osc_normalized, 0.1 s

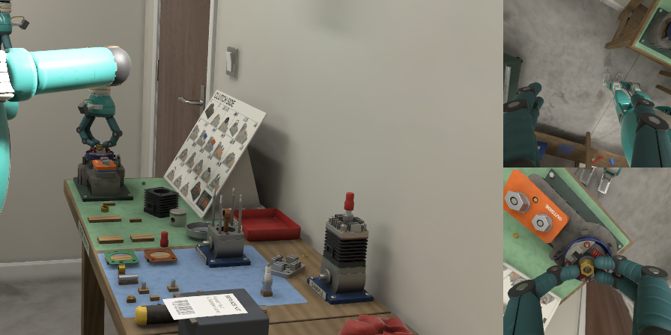R 464 105 110, 1 0 -100, -45 89 -1, 19, tips 0 -19 130, 12 17 131, -12 18 131. L 308 407 303, 0 0 -100, 0 -100 0, 126, tips 0 75 145, 12 -74 147, -12 -74 147. Base. Camera -516 -1712 544, 63 75 -22, 77 -63 6

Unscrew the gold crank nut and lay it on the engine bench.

[0.000, 0.001, 0.002, 0.000, -0.010, -0.337, 0.70, 0.000, 0.000, 0.000, 0.000, 0.000, 0.000, 0.000, 0.000, 0.000, 0.000, 0.000, 0.000, 0.000, 0.000, 0.000, -1.00, 0.000, 0.000, 0.000, 0.000, 0.000, 0.000, 0.000, 0.000, 0.000, 0.000, 0.000, 0.000]
